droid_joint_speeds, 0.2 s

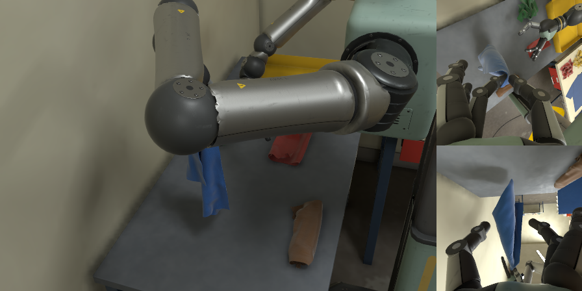R joints 67 61 -104 104 -18 29 -46, 457 -102 191, 1 89 -46, -100 1 -1, 69, tips 0 -44 145, 23 102 129, 0 43 147, -23 102 129. L joints 111 52 -94 123 -66 23 -132, 454 107 418, 3 -45 -89, -53 -77 37, 0, tips 0 7 145, 23 -78 145, 0 -7 148, -23 -78 145. Torso joints 871. Base. Camera 60 932 998, 32 -73 -61, -94 -35 -7

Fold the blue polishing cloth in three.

[0.00, 0.00, 0.00, 0.00, 0.00, 0.00, 0.00, 0.45, 0.000, 0.000, 0.000, 0.000, 0.000, 0.000, 0.000, 0.000, 0.000, 0.000, 0.000, 0.000, 0.15, -0.15, 0.00, 0.19, -0.16, -0.28, -0.04, 1.00, 0.000, 0.000, 0.000, 0.000, 0.000, 0.000, 0.000, 0.000, 0.000, 0.000, 0.000, 0.000, 0.000, 0.000, 0.000, 0.00]
